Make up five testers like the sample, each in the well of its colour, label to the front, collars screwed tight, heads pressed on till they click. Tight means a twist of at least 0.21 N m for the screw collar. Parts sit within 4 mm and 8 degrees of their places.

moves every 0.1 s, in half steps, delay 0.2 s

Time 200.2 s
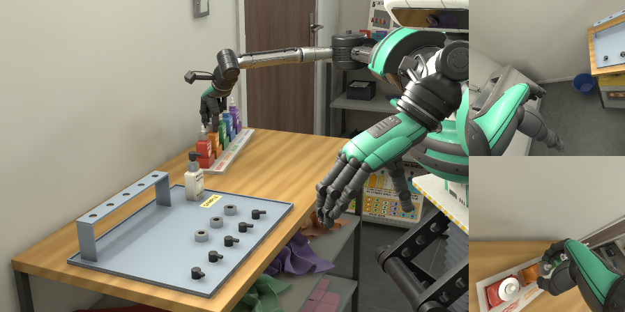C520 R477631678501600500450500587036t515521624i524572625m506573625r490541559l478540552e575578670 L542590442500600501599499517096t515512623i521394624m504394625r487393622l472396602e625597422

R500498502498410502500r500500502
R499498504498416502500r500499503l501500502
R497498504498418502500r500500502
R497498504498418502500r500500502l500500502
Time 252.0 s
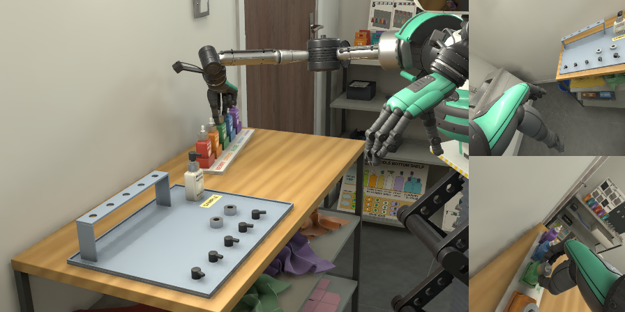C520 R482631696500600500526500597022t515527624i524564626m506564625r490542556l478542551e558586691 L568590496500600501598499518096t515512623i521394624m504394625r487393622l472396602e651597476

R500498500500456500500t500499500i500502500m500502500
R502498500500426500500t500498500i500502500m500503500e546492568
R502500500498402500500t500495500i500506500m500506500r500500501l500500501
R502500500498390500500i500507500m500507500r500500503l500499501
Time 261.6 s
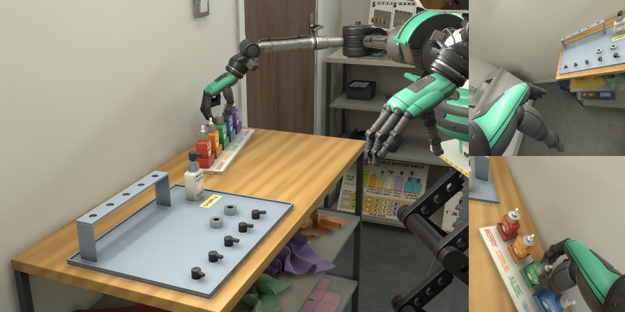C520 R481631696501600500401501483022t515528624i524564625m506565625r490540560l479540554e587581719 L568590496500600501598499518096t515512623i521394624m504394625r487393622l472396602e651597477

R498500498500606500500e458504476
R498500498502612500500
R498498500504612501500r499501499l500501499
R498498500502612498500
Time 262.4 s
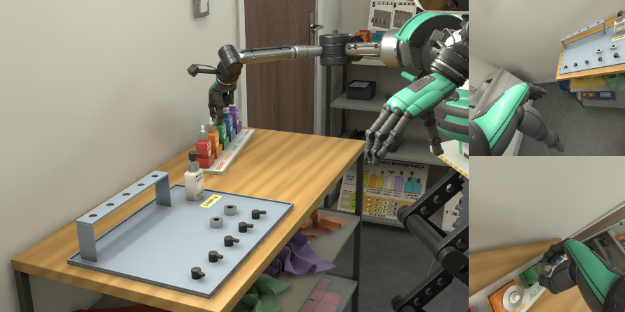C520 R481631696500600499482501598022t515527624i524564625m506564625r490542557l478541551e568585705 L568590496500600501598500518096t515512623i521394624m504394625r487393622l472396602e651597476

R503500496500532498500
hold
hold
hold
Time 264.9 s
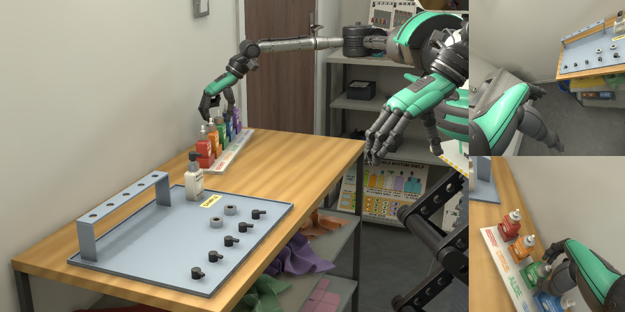C520 R481631695500600500403500474037t515520624i524573625m507573626r490541566l479539559e587581719 L568590496500600501598499518096t515512623i521394624m504394625r487393622l472396602e651597476

Rt500505500i500495500m500494500
Rt500504500i500493500m500494500
R502500500t500504500i500493500m500494500
Rt500499500i500494500m500500499
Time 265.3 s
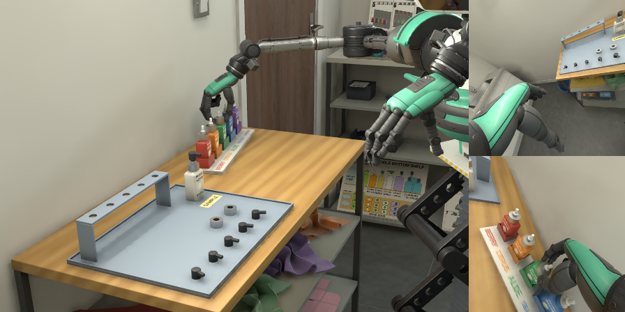C520 R482631696500600500403500474027t515525624i524568626m507566626r490541566l478539559e587581720 L568590496500600501598499518096t515512623i521394624m504394625r487393622l472396602e651597476

Rt500502500i499497500m500497499
Rt501516496i498493498m499492497r500500499l500500499
R500500500500518500500t502527492i498489496m499487495r500500497l501500497
R500500500500546500500i498488496
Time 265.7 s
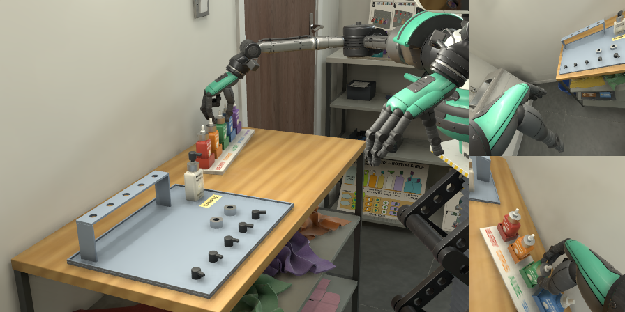C520 R482631696500600500403500474024t515524625i524564626m507565626r490541566l478539559e587581720 L568590496500600501598499518096t515512623i521394624m504394625r487393622l472396602e651597476

R500500500500562500500m500487495r500500497
R500500500502568500500t503525492i498488496m500486495r500500497l501500498e493492497
R500500500500568500500t504528490i498486495m499485494l500500498
R500500500500568500500t505531488i498485494m499483493r500500497l500500498
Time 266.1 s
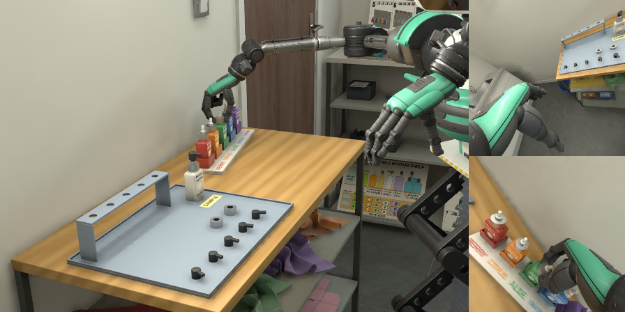C520 R482631696500600500400500508021t514527624i524563626m506564626r490540562l479539556e588581720 L568590496500600501598499518096t515512623i521394624m504394625r487393622l472396602e651597476

R500500498500568500500t505533487i497484494m499482492r500500497l500500498
R500498498500568500500l500501498
R500498500500558500500r500501497l500501498
R500498500500544500500l500501498
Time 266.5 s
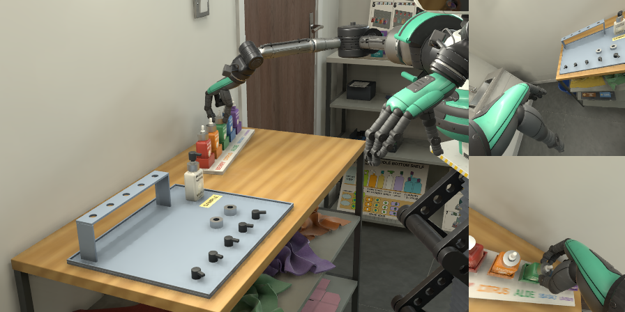C520 R482631696500600500416500555020t514528624i524562625m507564626r490540559l479539554e583581717 L568590496500600501598499518096t515512623i521394624m504394625r487393622l472396602e651597476

R500498500500536498500
R500498500500534498500
R500498498500534500500r499501499l500501499
R500498498502534500500
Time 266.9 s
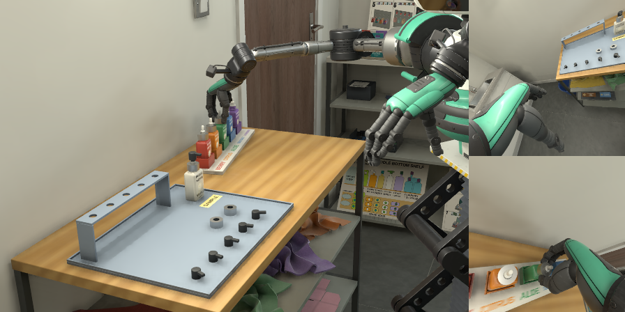C520 R482631696500600500438500579020t513528624i524562625m507564626r490541557l478541551e577583713 L568590496500600501598499518096t515512623i521394624m504394625r487393622l472396602e651597476

R500498500502534500500
R500498500500534500500t509532487r500501500
R502498500500534500500
R502498498500534500500t512532487m498481491r500501500
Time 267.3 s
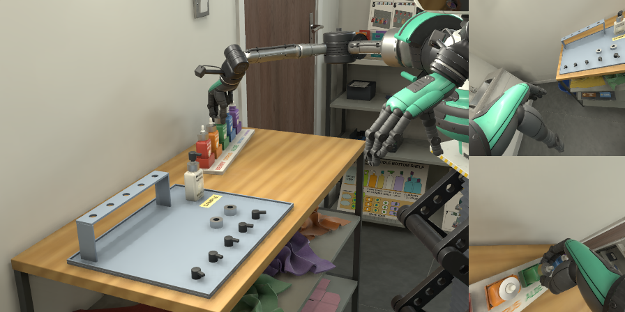C520 R482631696500600500460500591020t510528624i524562625m507564626r490542556l478542551e572584708 L568590496500600501598499518096t515512623i521394624m504394625r487393622l472396602e651597476

R502498498500536498500
R500498500500536498500
R500498500500524500500
Rt515531487i497484494
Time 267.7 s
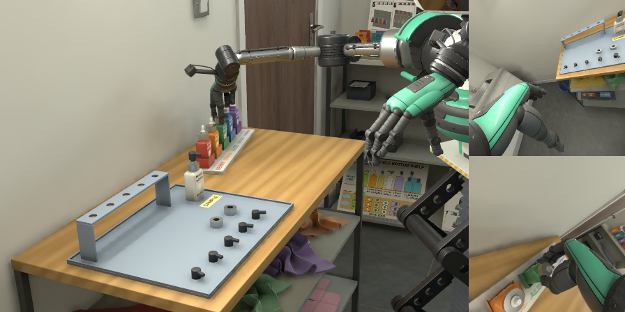C520 R482631696500600500484500599019t509529624i524562625m505564626r490543556l478542551e567585703 L568590496500600501598499518096t515512623i521394624m504394625r487393622l472396602e651597476

R504498499500504500500
Rt517532487
hold
Rt514528490i496485494m500482492
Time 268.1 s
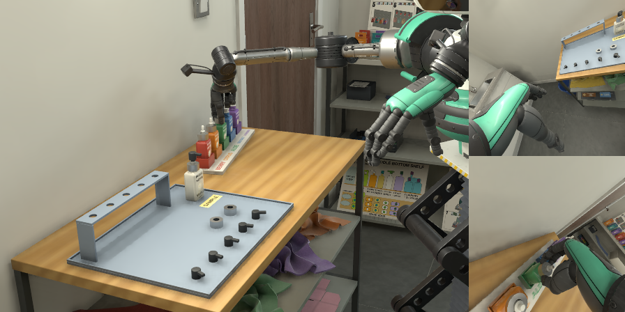C520 R482632696500600500491500600018t509529623i526561625m505564626r490543556l478542551e565585700 L568590496500600501598499518096t515512623i521394624m504394625r487393622l472396602e651597476

Rt507513497i498493498m501492497
R502496500t499500500i500501500m501500500
Rt500499500m500501500
Rt500499500i500502500m499502500
Rt501499500i500502500m499502500
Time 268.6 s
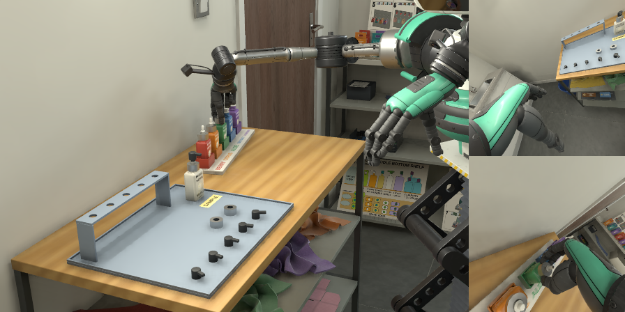C520 R482631696500600500491500600020t508528624i526562625m505565626r490543556l478542551e565585700 L568590496500600501598499518096t515512623i521394624m504394625r487393622l472396602e651597476

R500496500t501497500i500504500m500503500
R500488500t504491500i500511500m501508499r500500503l500499504e498488500
R500474500t505490500i498512500m501509499r500499504l500499503
R500464500t505493500m501507499r500498507l501498506
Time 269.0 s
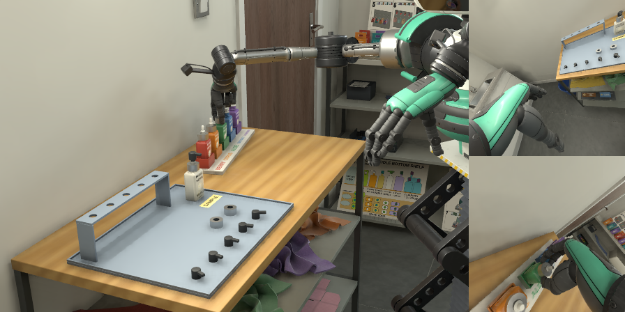C520 R482631696500600500492500600025t508526624i526565625m504568627r490543556l478542551e564585700 L568590496500600501598499518096t515512623i521394624m504394625r487393622l472396602e651597476

R500464500i498503500l500500503
R500474500t502500501r500500503l500501503
Rm501500500r500500502l500500502
Rt501501500r500500502
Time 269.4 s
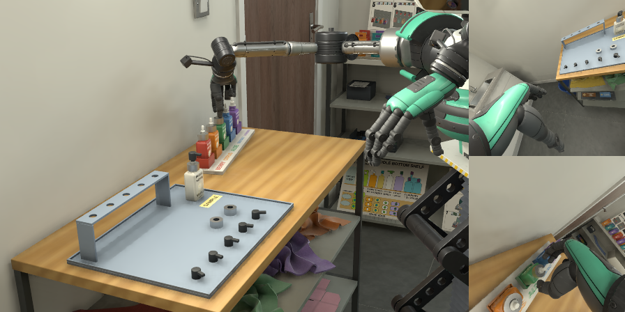C520 R482625696500600500492500600044t514517624i524576625m506576625r490541562l478540556e564582700 L568590496500600501598499518096t515512623i521394624m504394625r487393622l472396602e651597476

hold
Rl501500501
R502490490500498500500r500499501l501500501
R502478476500494500500
R503472450500488500500l500499501
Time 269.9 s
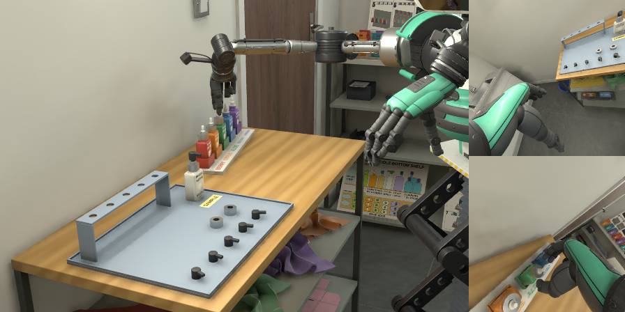C520 R482623696500600500492500600043t515518624i524576625m507577625r490541565l478540558e564582700 L568590496500600501598499518096t515512623i521394624m504394625r487393622l472396602e651597476

R504474423500482500500
R508484404500476500500
R512496394500472500500e489502484
R516508391500468500500e489502484
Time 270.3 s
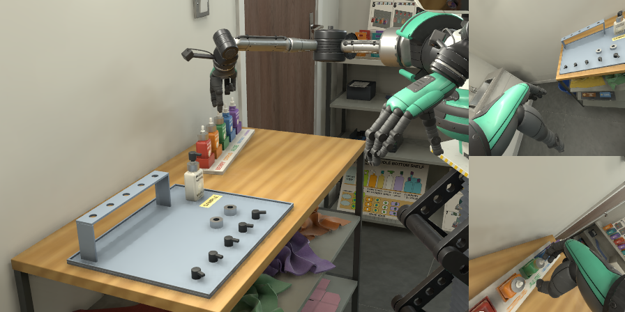C520 R482619686500600500483500599043t515518624i524576626m507577625r490540566l479539560e563581699 L568590496500600501598499518096t515512623i521394624m504394625r487393622l472396602e651597476

R518514391498466500500e486504479
R518520391498464498500e484510475
R518524391500464498500e485512473
R518526393500464500500e483510470
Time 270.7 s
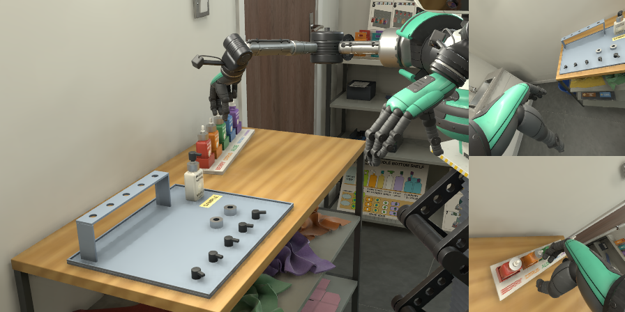C520 R486619663500600500461500592043t515518624i524576626m507577625r490540566l478539560e560581695 L568590496500600501598499518096t515512623i521394624m504394625r487393622l472396602e651597476

R517524395498462500500
R517524395498462500500
R517524397498462500500
R515526395498462500500
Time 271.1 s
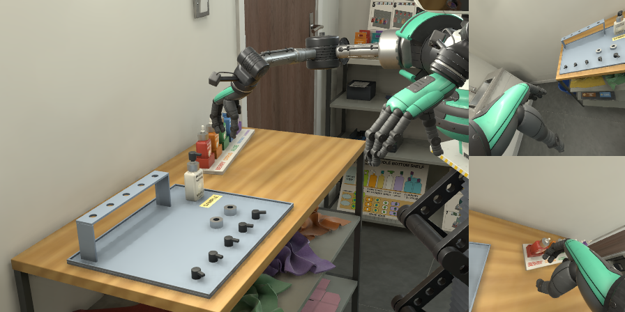C520 R489625640500600501438500578043t515518624i524576626m507577625r490540566l478539560e557584688 L568590496500600501598499518096t515512623i521394624m504394625r487393622l472396602e651597476

R513526395500462500500e484508454
R510526394500462500500e483506448
R508524394498464502500e484508444
R504526393498464500500e485510438
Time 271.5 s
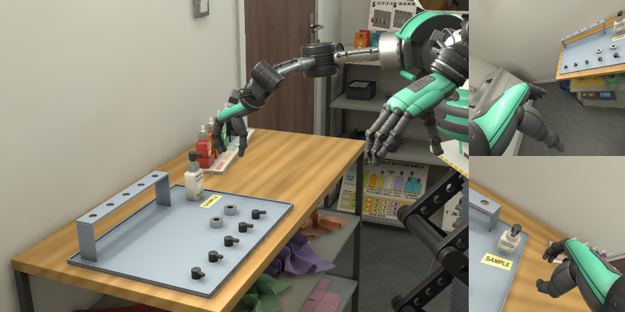C520 R493630618500600501418500558043t515518624i524576626m507577625r490540566l478539560e553587679 L568590496500600501598499518096t515512623i521394624m504394625r487393622l472396602e651597476

R496526391500466500500e488510433
R488526392500468502500e492508425
R483526393498470502500e496508422
R474526400498474502500e501508417
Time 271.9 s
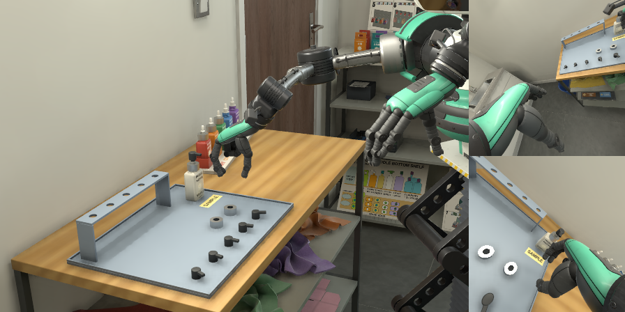C520 R493636595501600501406500535043t515518624i524576626m507577625r490540566l478539560e550588665 L568590496500600501598499518096t515512623i521394624m504394625r487393622l472396602e651597476

R466530408498476502500e504508413
R468528429500484502500
R474524454
R484516477
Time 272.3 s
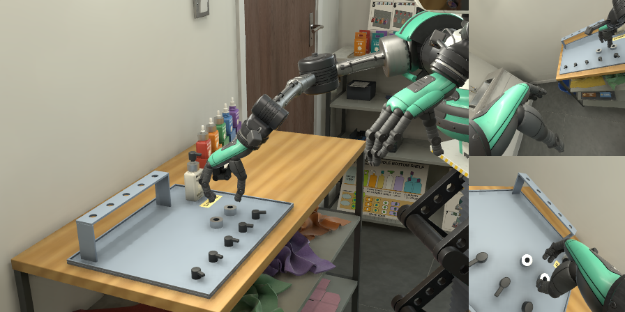C520 R488642573501600500401501515043t515518624i524576626m507577625r490540566l478539560e550590647 L568590496500600501598499518096t515512623i521394624m504394625r487393622l472396602e651597476

R493506493498500502500
R498500502
hold
hold
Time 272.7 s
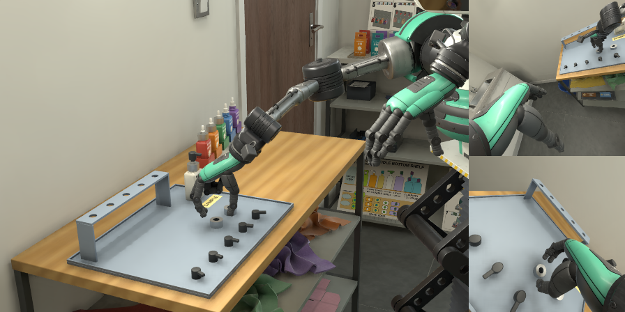C520 R485646566500600500401500512043t515518624i524576626m507577625r490540566l478539560e552591638 L568590496500600501598499518096t515512623i521394624m504394625r487393622l472396602e651597476

hold
R500510500
R500522500
R500528500
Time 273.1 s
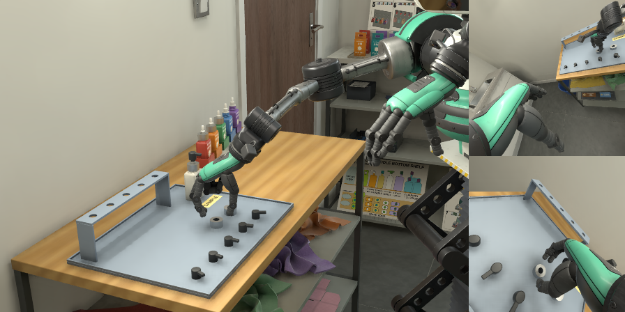C520 R485646566500600500401500512043t515518624i524576626m507577625r490540566l478539560e551591639 L568590496500600501598499518096t515512623i521394624m504394625r487393622l472396602e651597476

R500526502
R500516502
hold
hold
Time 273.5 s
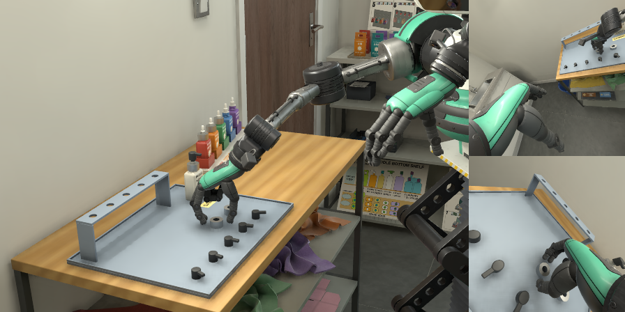C520 R485651566500600500401500512043t515518624i524576626m507577625r490540566l478539560e552593638 L568590496500600501598499518096t515512623i521394624m504394625r487393622l472396602e651597476

R502500500t500502500i500497500m500497500
Rt500505500i500495500m500495500
R502500500i500495500m500495500
Rt500504500i500494500m500495500
R500498500t500503500i500494500m500495500
